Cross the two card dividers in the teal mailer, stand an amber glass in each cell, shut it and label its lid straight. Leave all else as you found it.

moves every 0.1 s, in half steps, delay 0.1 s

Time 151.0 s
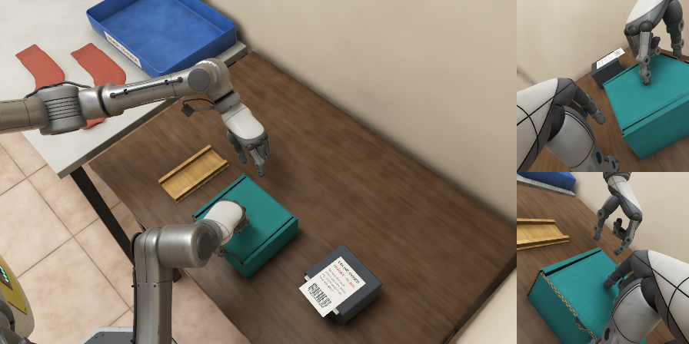C555 R469738374506599511545487588055t511501634i517599636m506547580r489544571e438727268 L480734418509598480432521570032t513483634i517415636m507453580r489456571e376691429

R499466497i499503499
Ri499504499
Ri499504500
R498498499i500502500
R498492499t500502500i500497500 L498492499t500498500i499503500
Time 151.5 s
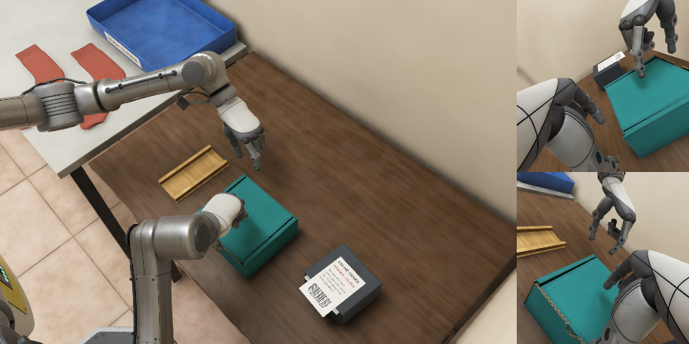C555 R469731374505599511545488588056t511501634i516599635m506547580r489544571e440726272 L479732419508597479432521570032t513483634i517415636m507453580r489456571e375691430

R503472492503502499500t501505500i500493500 L497472498t501495500i500506500
R513456480506506494500t501508500i500491500 L489454498499496497500i500506500
R531476451512512489500t502510500i500490500 L469458493498486492500t501495500i500507500
R547508428520518484500t502511500i500490500 L447474486496476488500t501496500i500507500
R555522416524520480500t502511500i500489500 L437484484495472485500t501496500i500507500
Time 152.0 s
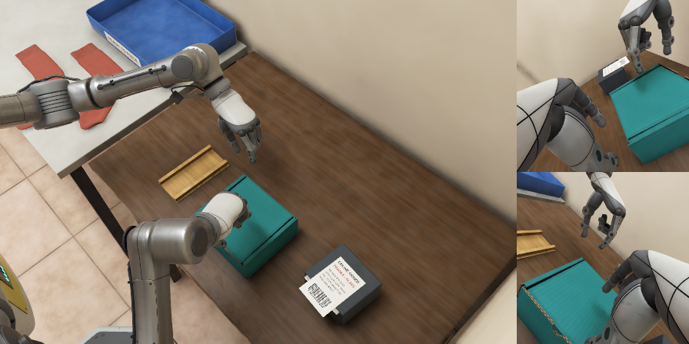C555 R473725370510598515549482585043t512509634i516590636m506547580r489544571e439726268 L476725419512597479429523567024t514478634i517422636m507453580r489456571e369691432

R556526415525520478500t502510500i500489500 L437488484495472485500t501495500i500507500
R558528416525522478500t501508500i500493500 L439492485495472485500t501495500i500507500e406552465
R559530417524522480500t501507501i500495500 L439494485495472485500t501495500i500508499
R559530417524522480500t499497500 L439494485495472485500t501495500i501508499
R558530416524524477500t500504499i501490498m500500499r500500499 L443494485497474486500t501495500i501507500
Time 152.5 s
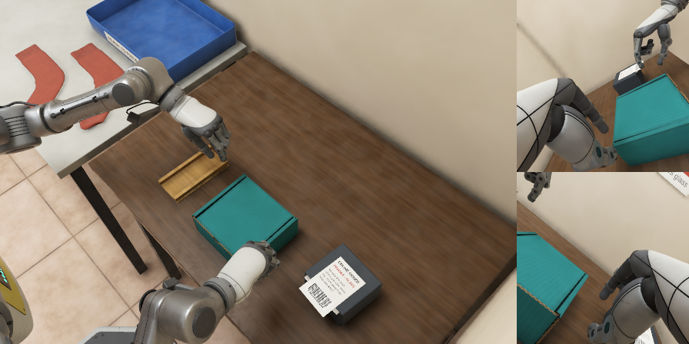C555 R487731350530590531558457570023t514523634i516577636m506547580r489544571e420723240 L462721415529594481419534547012t515471634i517432636m507453580r489456571e342705425

R558532416524524477500t501502500i500497500m500500501r500499500 L463496491498482492500t501495500
R553530423523520479500t501504500m500500501r500500501 Lt501495500i500505500
R534522450515514488500t500503500i500498500m500500501r500501500 Lt501495500i501505500
Rt500501500i499501500r500501500 Lt501495500
Lt501495500i500503499
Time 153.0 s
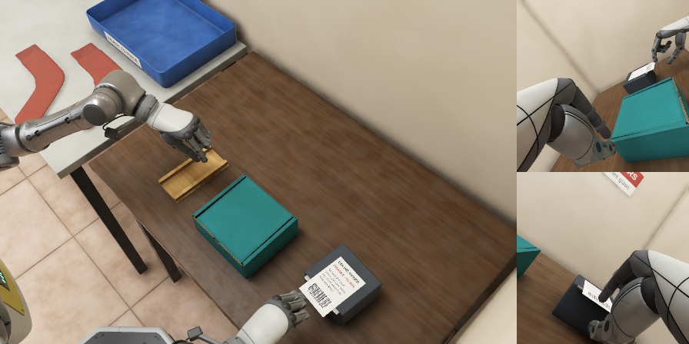C555 R504738329552575541559434546016t515527634i517572635m507547580r489544572e397721241 L453720413539591485416542533000t516463634i518442636m507453580r489456571e331711418

Lt501495500
Ri500501500r500499500 Lt501495500
Lt500498499i500499500
Lt500497499
hold
Lt501495499i500501500m500500499r500500499
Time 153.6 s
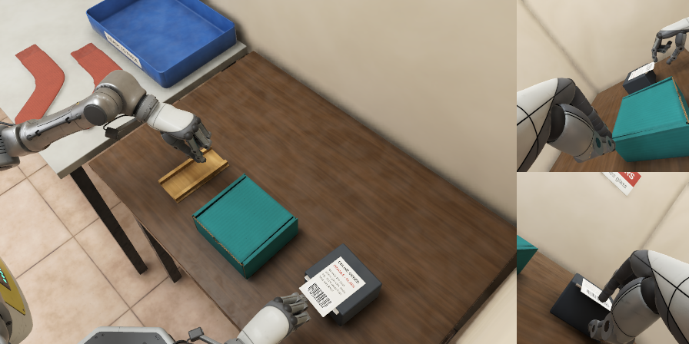C555 R504738329553574541559433545017t515527634i517573635m507547580r489543571e396722243 L453720413539591484415542533000t517460635i518447635m507453580r489456571e331711418

R499498497
Lt501496499i500501500
Lt501494498i501504499m500500498r500500498
R505500503 Lm500500497r500500497
R520500510500502500500 Lm500500497r500500497
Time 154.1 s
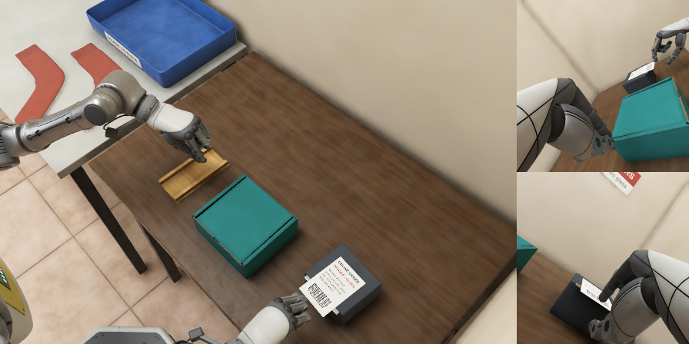C555 R504738329553574541559433545017t515527634i517573635m507547580r489543571e396722243 L453720413539591484416542533000t517458635i518446635m507453578r489456569e331711418

R529498514 Lm500500497r500499497
R528498515498502499500 Lt501496499
R525498516 Li500504499m500500498
R521498516
R517498511
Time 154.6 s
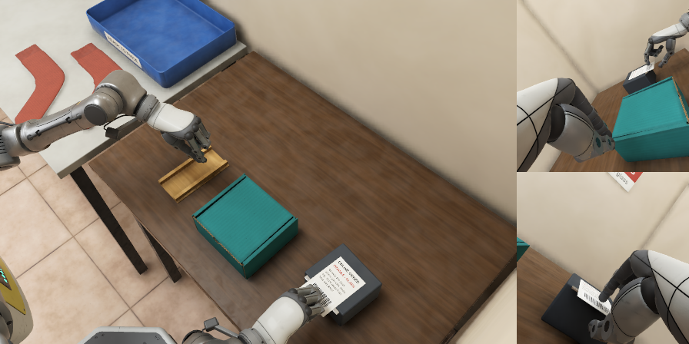C555 R512738333554574540559433545017t515527634i517573635m507547580r489543571e402724247 L453720413539591484415542533000t517458635i518446635m507453574r489455566e331711418

R508498505 Lt501497499i501501500m500500501
Lr500500501
Lm500500502
Lt501496499i500503499m500500501
Rt501502500i500497500 Lm500500499
Rt501504500i500495500 Lr500500499
Rt501504500i500495500
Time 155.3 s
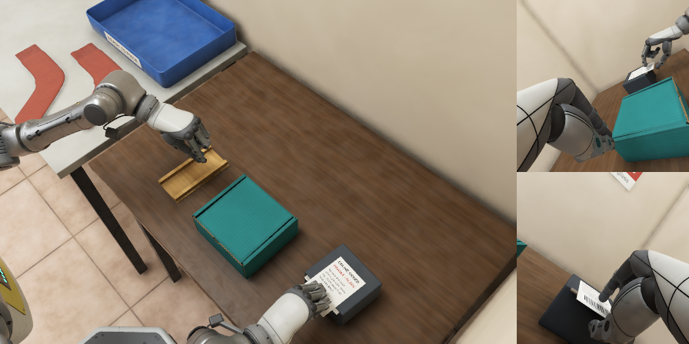C555 R513738334554575540559433545016t515528634i517573635m507547580r489543571e405725248 L453720413539591484416542533000t517458634i518445636m507453575r489455567e331711418

Rt501504500i500495500
Rt500503500i500495500
Rt500503500i500495500
Rt500503500i500494500
Rt501504500i501494500
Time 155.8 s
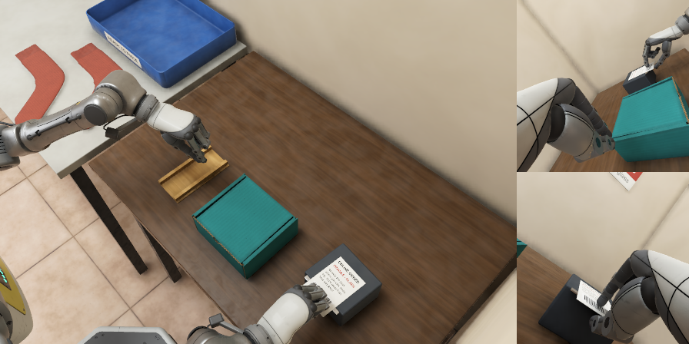C555 R513738334554575540559433545007t516533634i517566636m507547580r489543571e405725248 L453720413539591484415542533000t517458635i518445636m507453574r489455566e331711418

Ri501494500
Rt500504500i500499499
Rt501505500i500500499
Rt500502500i500496499
Rt501506498i502490498m500500499r500500499 Lt501497498
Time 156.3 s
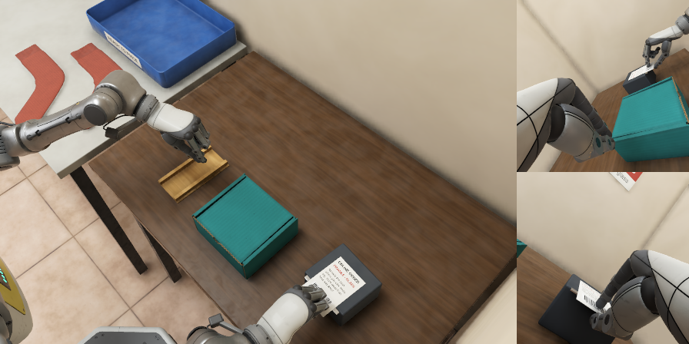C555 R513738334554574540559433545002t516536635i517562636m507547580r489543571e405725248 L453720413539591484416542533000t517458635i518445636m507453574r489455566e331711418

Rt501508497i502487496m500500496r500500497
R498494499t501508497i502491497r500500497
R492484495t500508498m500500497r500500497
R488474490t500506498m500500497r500501498
R484466488t500503499i501491497r500501498
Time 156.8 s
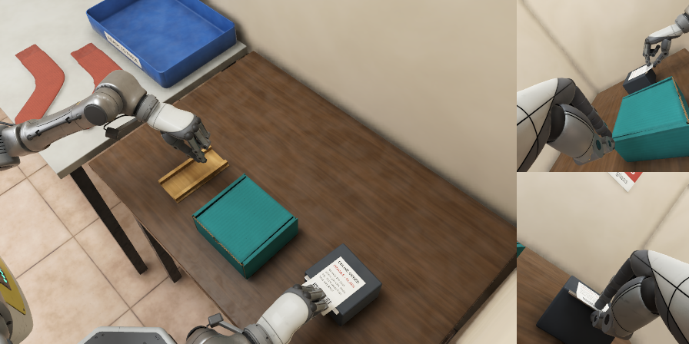C555 R513736334554574540559433545000t517540633i518558636m507547576r489543568e405725248 L453720413539591484415542533000t517458634i518445635m507453574r489455566e331711418

R481456488t500504499m500500497r500501498e508494472
R483450489t500506498i501494498r500501498e514492471
R485442490t500507498i501494498m500501497r500501497e517492473
R481432500t500508497i501492497e522496481
R474434519502500501500t500509497i501491496m500501497r500501498e521504501
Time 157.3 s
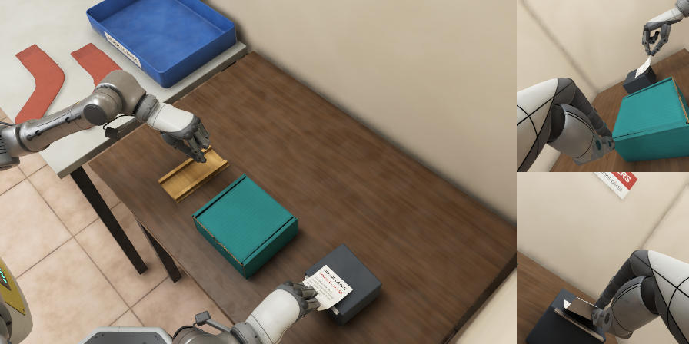C555 R509724331554575540559433545000t517541633i519554634m507547572r489545564e407723240 L453720413539591484416542533000t517458634i518445635m507453574r489455566e331711418

R459456554502498501500t500510497i501490496r500501498e513512532
R447476580502496501500t500510497i502490496m500500498r500501498e517514541
R443486591t500510496e530514538
R443488591503496502500t500511496m500500499e547512534
R445488588t500510496r500500499e545512540
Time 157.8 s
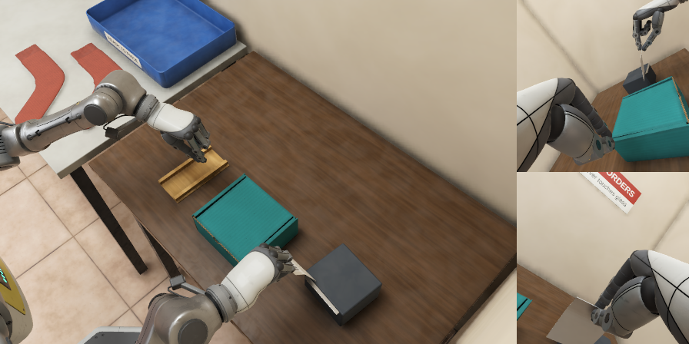C555 R497714347552575541559433545000t517542633i519554634m507548569r489546561e412725247 L453720413539591484415542533000t517458634i518445635m507453574r489455566e331711418

R443488587503496502500t500510497e547510549
R442488589503494502500t500510497m500500499e560508552
R443490591t500510497e572504559
R444490590502496501500t500511496e562502570
R452490573t500511496e549500564
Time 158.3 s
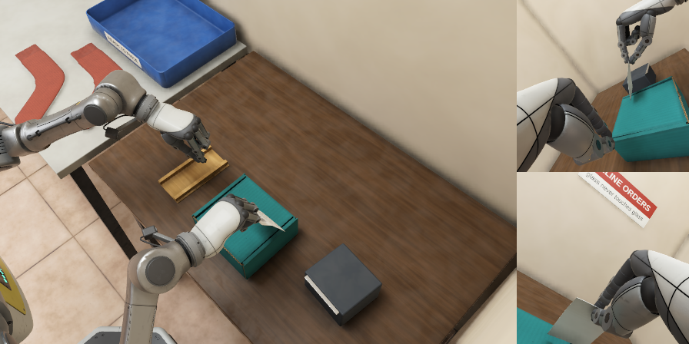C555 R482711372550574544559433545000t517542633i519554635m507548568r489546560e426728261 L453720413539591484415542533000t517458634i518445635m507453574r489455566e331711418

R473492540501496503500t500511496e530498535
Rt500510496e512498510
Rt500510496
Rt500510496
Rt500511497
